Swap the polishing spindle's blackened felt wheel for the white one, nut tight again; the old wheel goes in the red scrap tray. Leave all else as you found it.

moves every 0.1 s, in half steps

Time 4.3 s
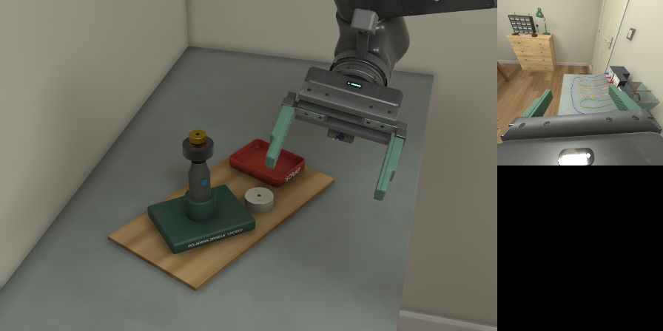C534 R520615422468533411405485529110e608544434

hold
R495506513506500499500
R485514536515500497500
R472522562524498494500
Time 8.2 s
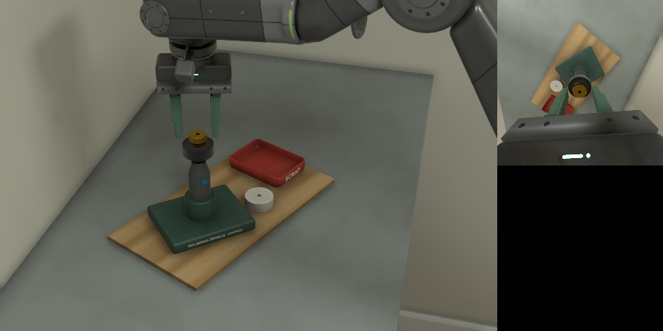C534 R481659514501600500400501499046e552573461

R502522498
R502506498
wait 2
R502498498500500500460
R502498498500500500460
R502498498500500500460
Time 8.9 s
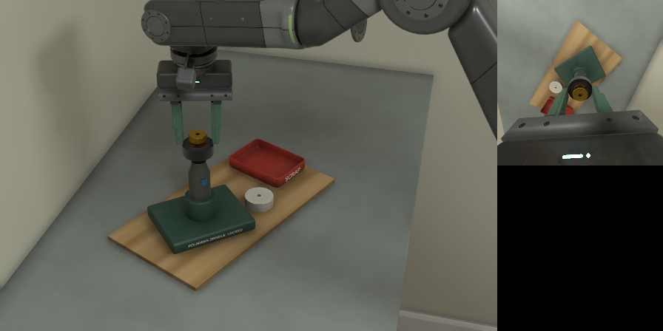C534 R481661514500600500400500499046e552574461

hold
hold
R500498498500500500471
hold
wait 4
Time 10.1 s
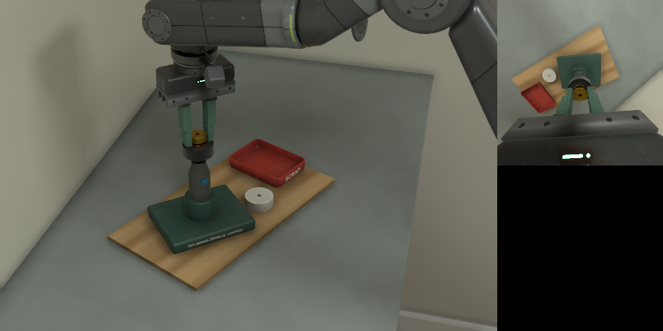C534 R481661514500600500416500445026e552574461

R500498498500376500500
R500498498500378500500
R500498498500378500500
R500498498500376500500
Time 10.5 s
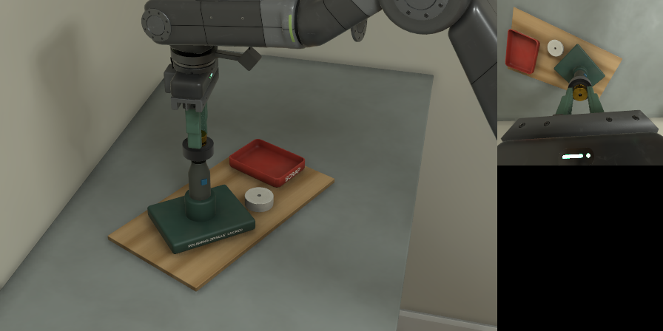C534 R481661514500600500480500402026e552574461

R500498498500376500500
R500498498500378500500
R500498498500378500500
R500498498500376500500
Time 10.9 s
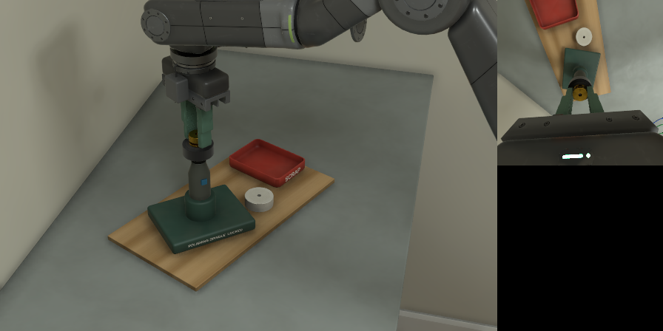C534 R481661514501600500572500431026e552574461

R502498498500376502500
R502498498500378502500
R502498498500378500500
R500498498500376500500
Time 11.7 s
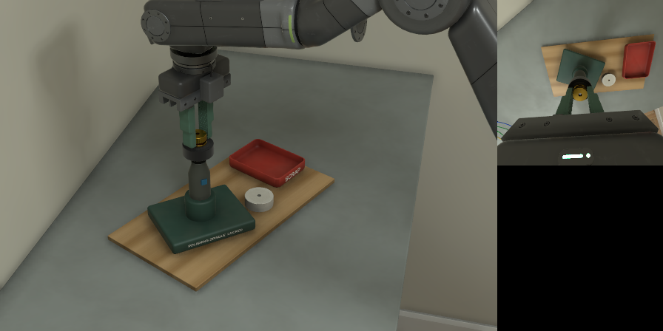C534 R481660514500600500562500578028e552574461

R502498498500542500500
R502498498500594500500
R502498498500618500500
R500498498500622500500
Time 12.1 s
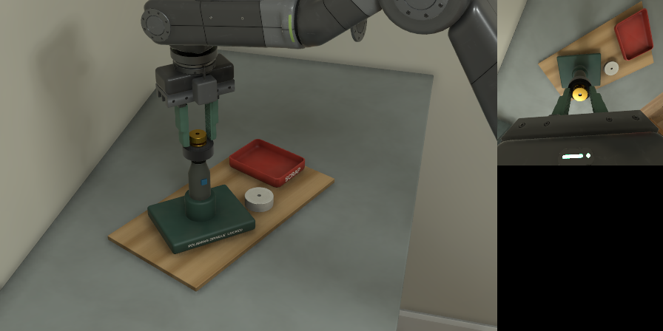C534 R481660514500600500593500536035e552574461

R500500498500624500500
R502500498500624500500
R502498498500622500500
R502498498502622500500
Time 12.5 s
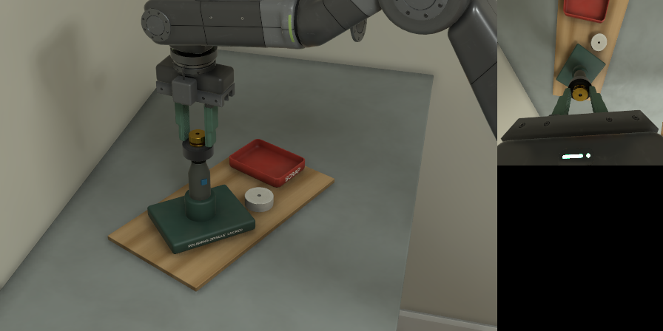C534 R481661514500600500586500449035e552574461

R502498498502624500500
R502498498500624500500
R500498498500622500500
R500500498500622500500
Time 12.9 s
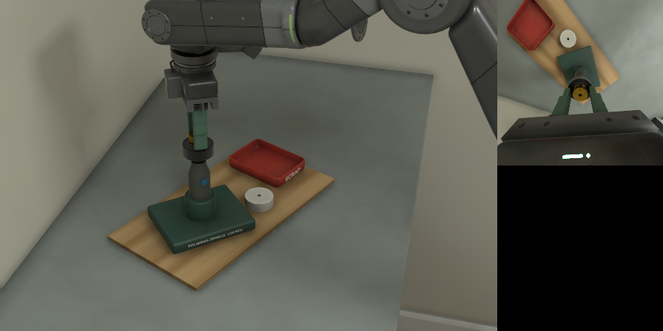C534 R481661514500600500513500401035e552574461

R502498498500622500500
R502498498500624500500
R502498498500624500500
R502500498500622500500
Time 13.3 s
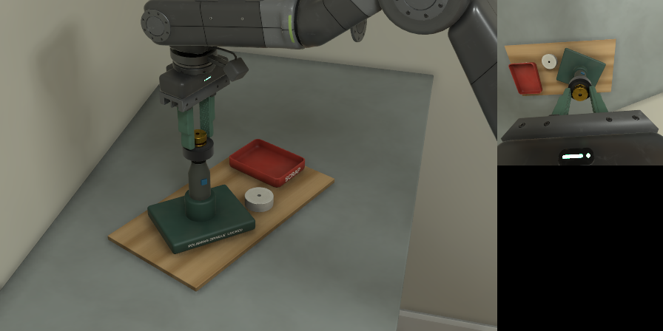C534 R481661514500600500430500428035e552574461

R502498498500622500500
R502498498500622500500
R500498498500624500500
R500500498502624500500
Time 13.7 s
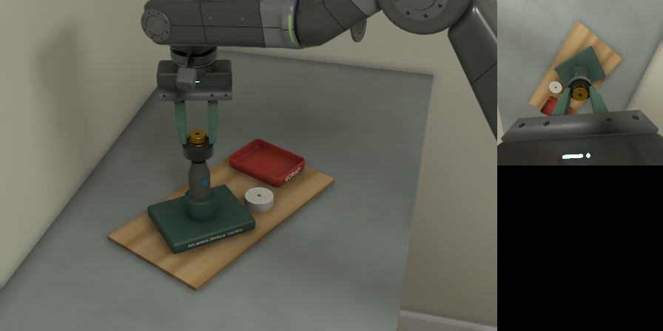C534 R481661514500600500400500510035e552574461

R502500498502622500500
R503498496500622500500
R502498498500624502500
R502498498500624500500
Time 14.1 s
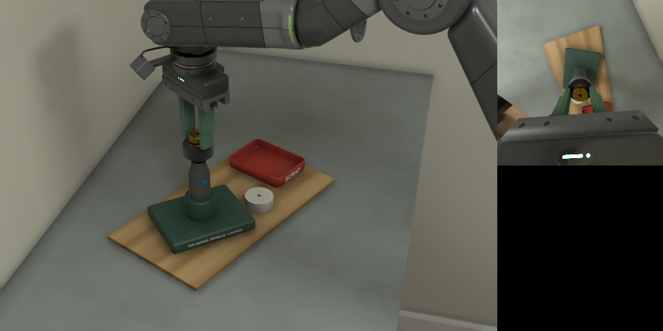C534 R481661514500600500446500584035e552574461

R502498498500622500500
R500498498502614500465
R500498498502576500500
R502498498500532500500
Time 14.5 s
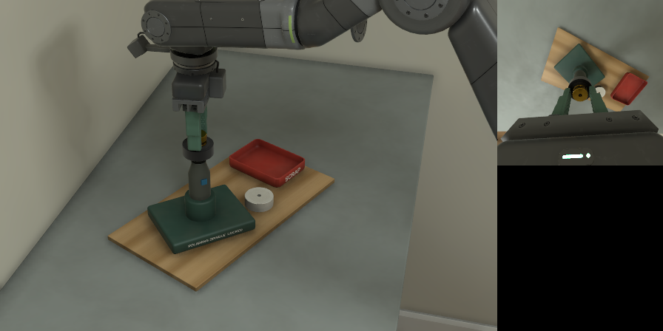C534 R481661514500600500519500598035e552574461

hold
hold
hold
hold
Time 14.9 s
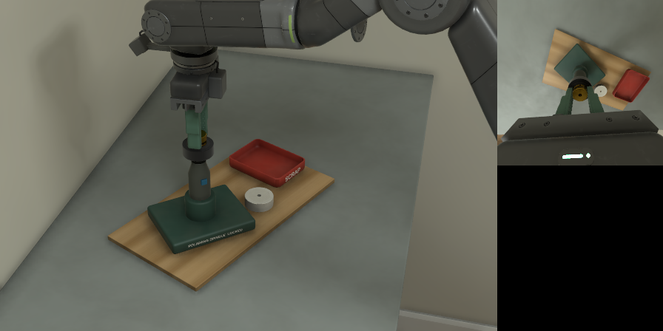C534 R481661514500600500522500598026e552574461

hold
R500498498500450500500
R500498498500400500500
R500498498500380500500
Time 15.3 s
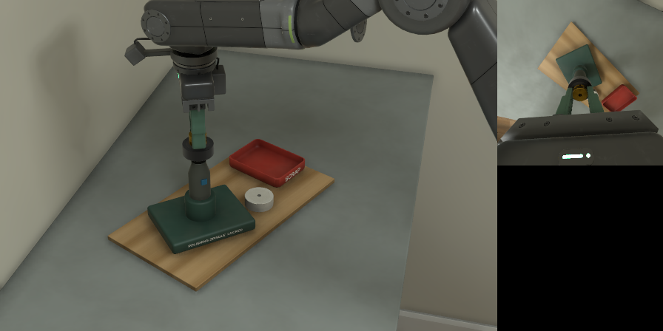C534 R481661514500600500476500597026e552574461

R500498498500378500500
R500498498500376502500
R500498498500376502500
R502498498500378500500
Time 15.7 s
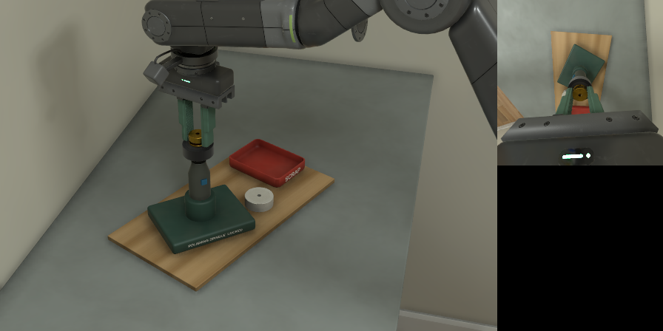C534 R481661514500600500409500542026e552574461

R502498498500378500500
R502498498500378500500
R502498498500376500500
R502498498500376500500
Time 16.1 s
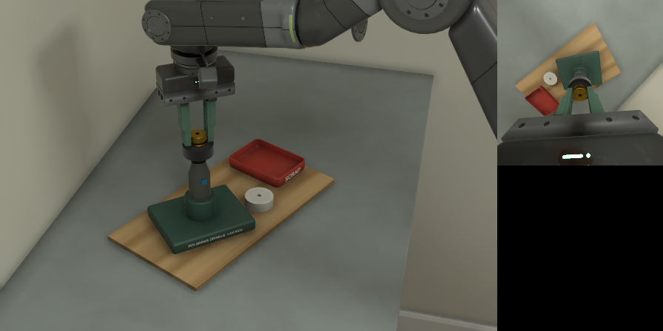C534 R481661514500600500406500465026e552574461

R502498498500378500500
R502498498500378500500
R502498498500376500500
R502498498500376500500
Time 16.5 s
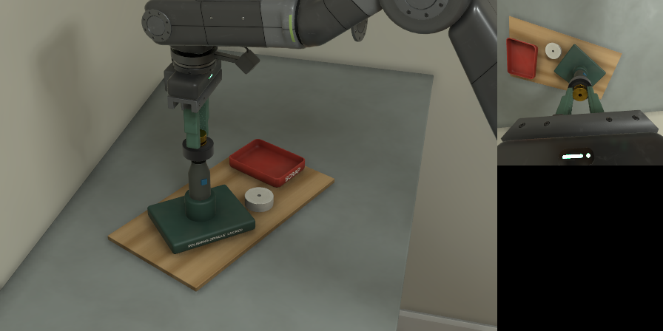C534 R481661514500600500480500402026e552574461

R502498498500378500500
R502498498500378500500
R502498498500376500500
R502498498500376500500
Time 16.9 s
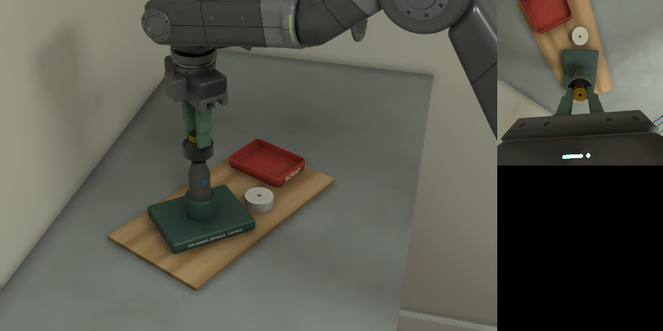C534 R481661514500600500564500423026e552574461

R502498498500378500500
R502498498500378500500
R502498498500376500500
R502498498500376500500
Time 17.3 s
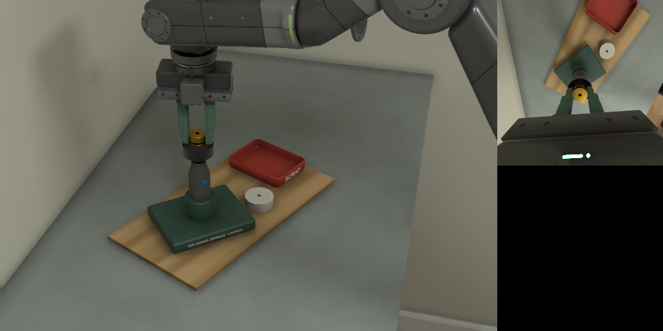C534 R481661514500600500600500503026e552574461

R502498498500378500500
R502498498500378500500
R502498498500384500510
R500498498500424500509
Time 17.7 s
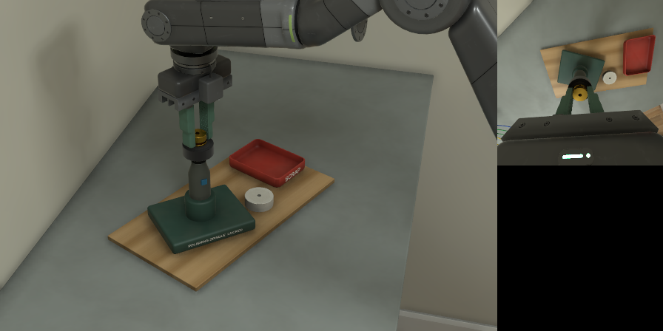C534 R481660514500600500565500576028e552574461

R500498498500476500500
R502498498500542500500
R502498498500594500500
R502498498500618500500
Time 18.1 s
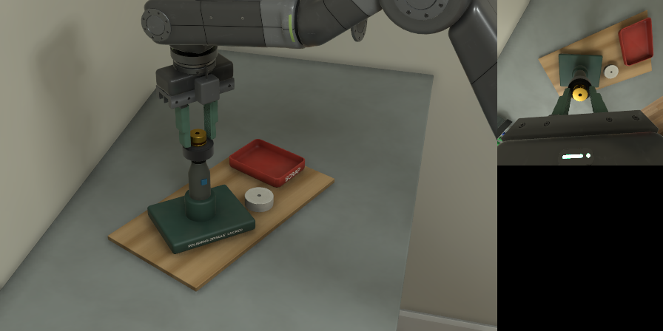C534 R481660514500600500583500555035e552574461

R502498498500624500500
R502498498500624500500
R502498498500622500500
R500498498500622500500
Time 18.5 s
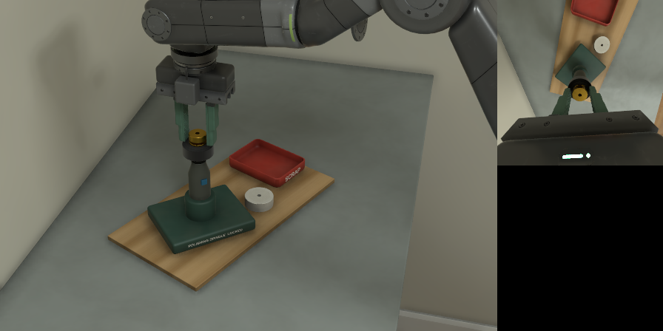C534 R481660514500600500591500459035e552574461

R500498498502624500500
R502500498500624500500
R502498498500622500500
R502498498500622500500
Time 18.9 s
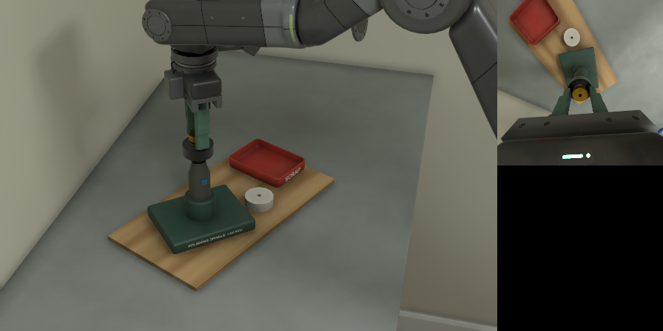C534 R481660514500600500524500403035e552574461

R500498498500624500500
R500498498500624500500
R502498498500622500500
R502498498500622500500
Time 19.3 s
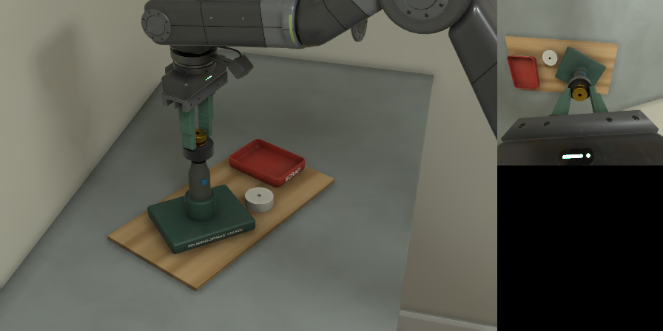C534 R481660514500600500439500421035e552574461

R502498498500622500500
R502498498500624500500
R502500498500624500500
R502498498500622500500
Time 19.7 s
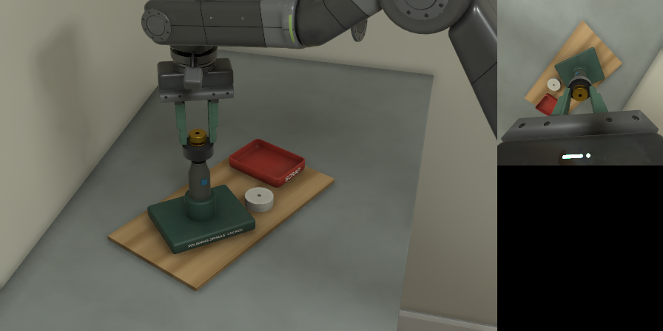C534 R481661514500600500400500499035e552574461

R500498498500622500500
R500498498500624500500
R502500498500624500500
R502498498502622500500
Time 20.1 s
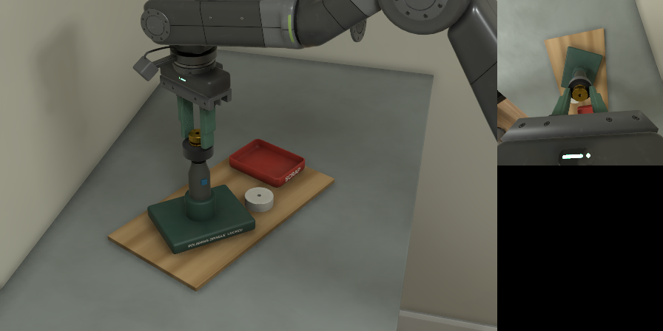C534 R481661514500600500437501578035e552574461

R502498498502622500500
R500498498500622500500
R502498498500616500465
R502498498500576500500
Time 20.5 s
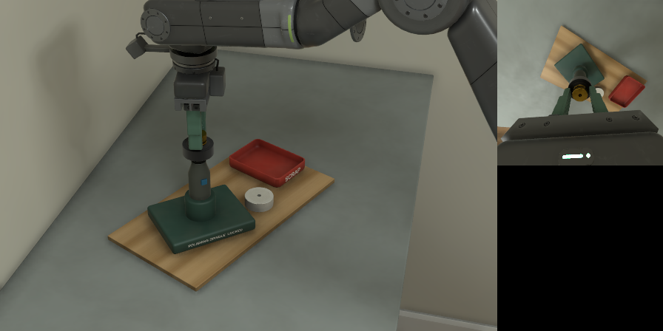C534 R481660514501600500516500599035e552574461

R502498498500532500500
hold
hold
hold
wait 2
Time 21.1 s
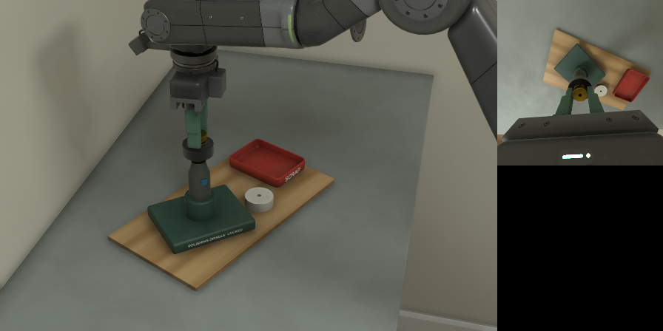C534 R481660514501600500522500597027e552574461

R502498498502450500500
R502498498500400502500
R500498498500378500500
R502498498500378500500
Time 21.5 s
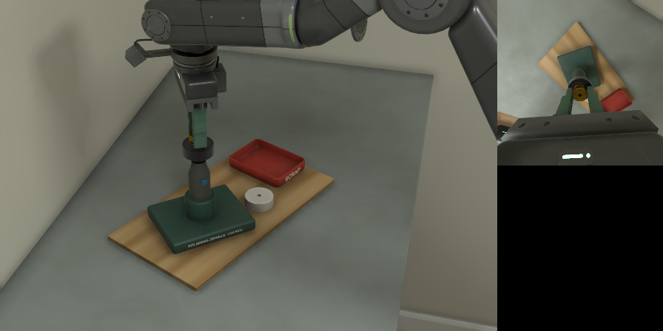C534 R481660514500600500466500594027e552574461

R502498498500378500500
R502498498500378500500
R502498498500376500500
R502498498500376500500
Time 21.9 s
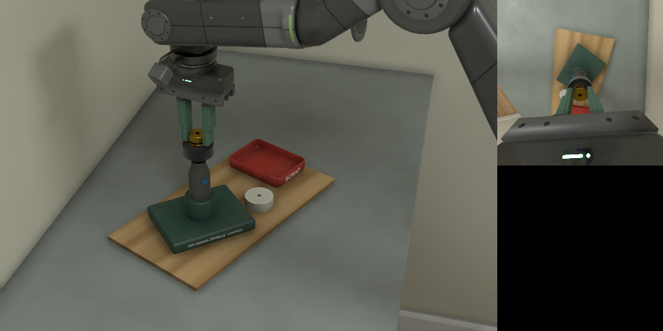C534 R481660514500600500405500532027e552574461

R502498498500376500500
R500498498500378500500
R502498498500378500500
R502498498500376500500
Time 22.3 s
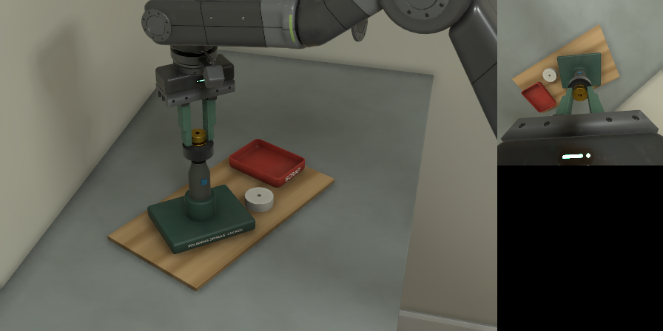C534 R481660514500600500416500446027e552574461

R502498498500376500500
R502498498500378500500
R502498498500378500500
R502498498500376500500
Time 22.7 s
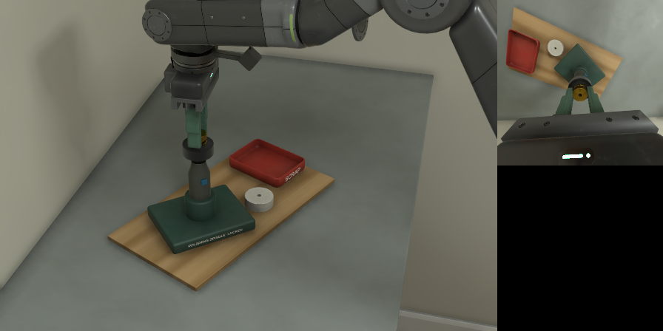C534 R481660514500600500491500400027e552574461

R502498498500376500500
R502498498500378500500
R502498498500378500500
R502498498500376500500
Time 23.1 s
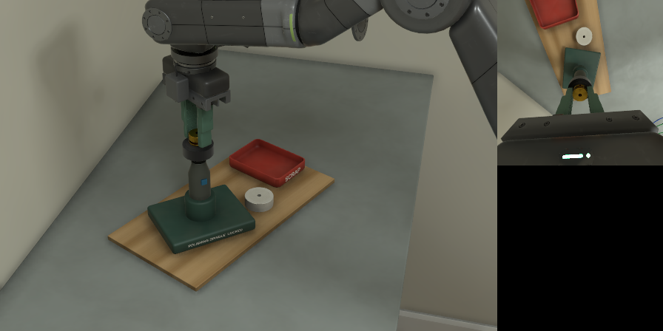C534 R481660514500600500572500431027e552574461

R502498498500376500500
R502498498500378500500
R502498498500378500500
R502498498500376500500
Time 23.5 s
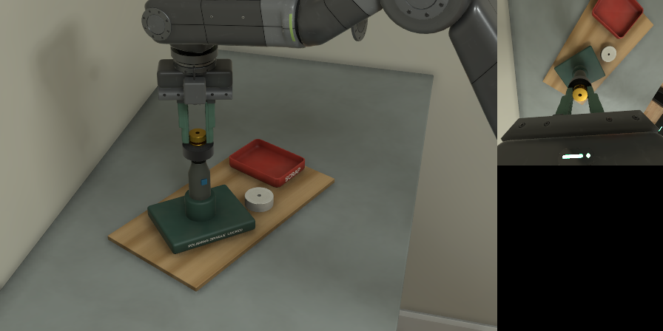C534 R481660514500600500600500502027e552574461

R502498498500376500500
R502498498500384500510
R502498498500424500508
R502498498500476500500
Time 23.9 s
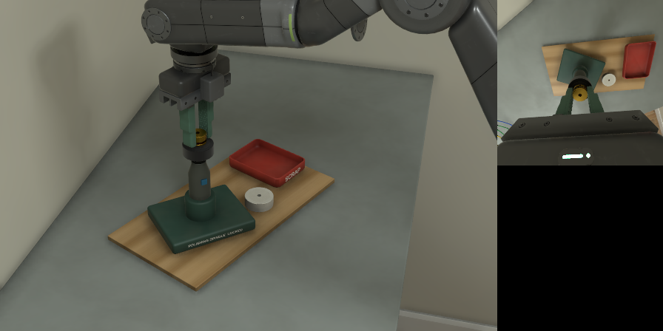C534 R481660514500600500565500576027e552574461

R502498498500542500500
R502498498500596500500
R500498498502620500500
R500498498502622500500
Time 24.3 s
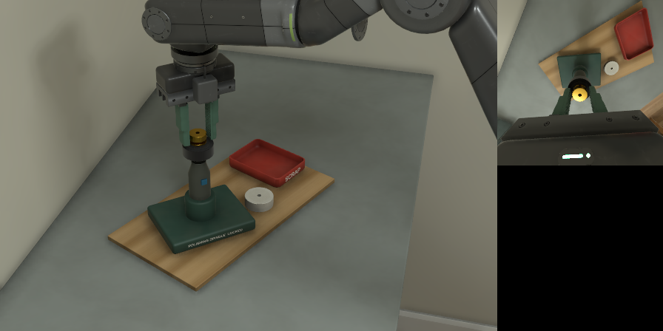C534 R481660514500600500594500535035e552574461

R500498498500622500500
R502498498500624500500
R502498498500624500500
R502498498500622500500
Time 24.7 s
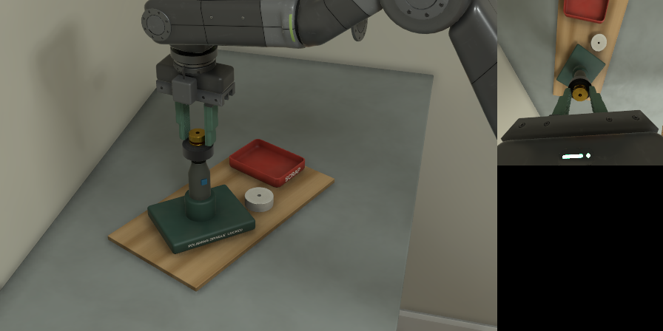C534 R481660514500600500586500448035e552574461

R502498498500622500500
R502498498500622500500
R500498498500624500500
R500498498500624500500
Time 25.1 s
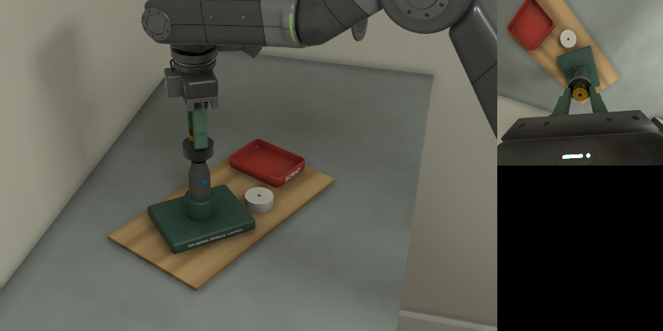C534 R481660514500600500513500401035e552574461

R502500498500622500500
R502498498500622500500
R502498498500624500500
R502498498500624500500
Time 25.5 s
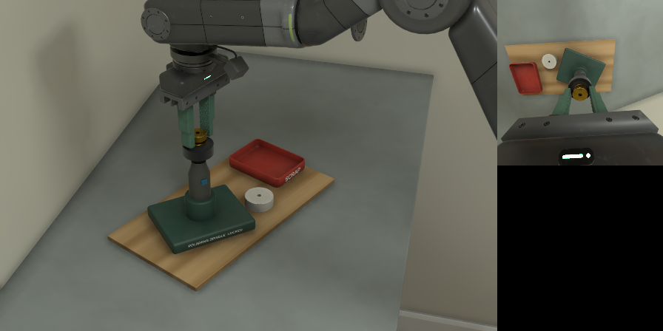C534 R481660514500600500430500428035e552574461

R502498498500622500500
R502498498500622500500
R500498498500622500500
R500498498500624500500
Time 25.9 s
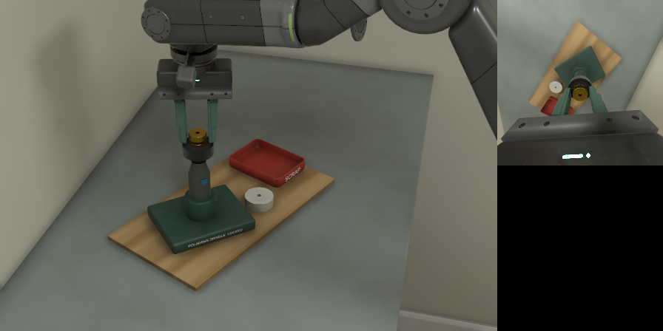C534 R481660514500600500400500510035e552574461

R502498498502624500500
R502498498502622500500
R503498496500622500500
R500498498500622500500
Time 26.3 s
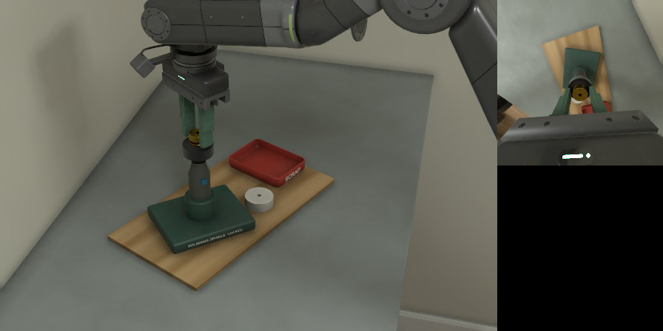C534 R481660514500600500446500584035e552574461

R502500498500624500500
R502500498500616500466
R502498498502576500500
R500498498502532500500
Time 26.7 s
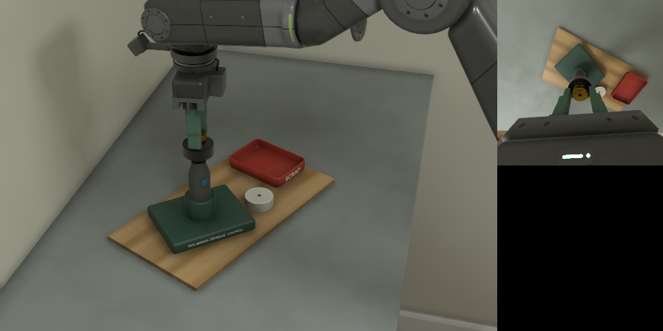C534 R481660514500600500519500598035e552574461

hold
hold
R502498498
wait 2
R502498498500450500500
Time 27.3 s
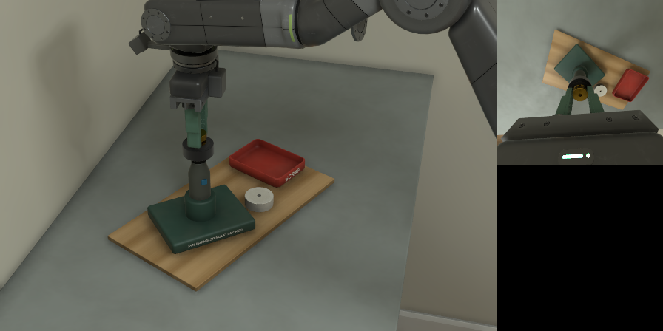C534 R481660514500600500519500598027e552574461

R502498498500400500500
R502498498500378500500
R502498498500378500500
R500498498500378500500
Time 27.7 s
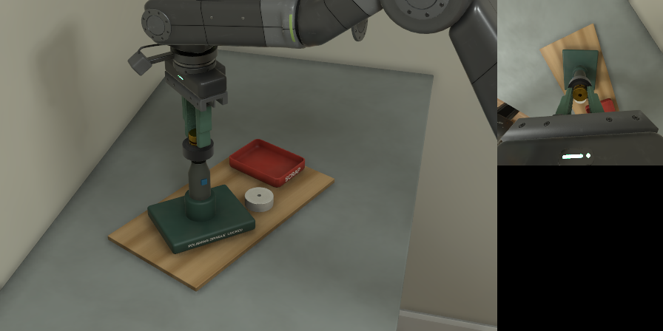C534 R481660514500600500437500578027e552574461

R500498498500376500500
R502498498500376500500
R502498498500376500500
R502498498500378500500
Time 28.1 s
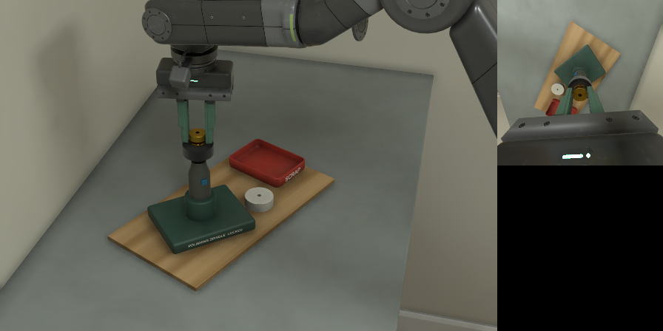C534 R481660514500600500400500498027e552574461

R502498498500378500500
R502498498500376500500
R502498498500376498500
R502498498500378498500
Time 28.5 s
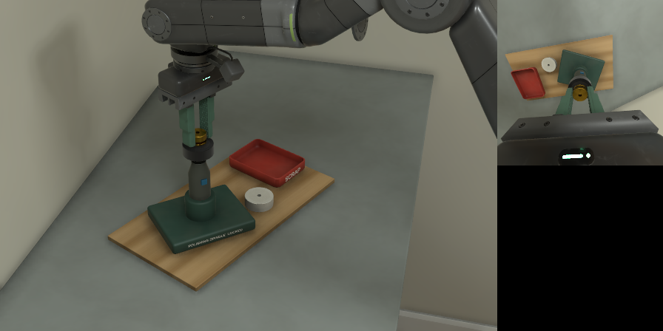C534 R481660514500600500439500421027e552574461

R500498498500378500500
R500498498500376500500
R502498498500376500500
R502498498500378500500
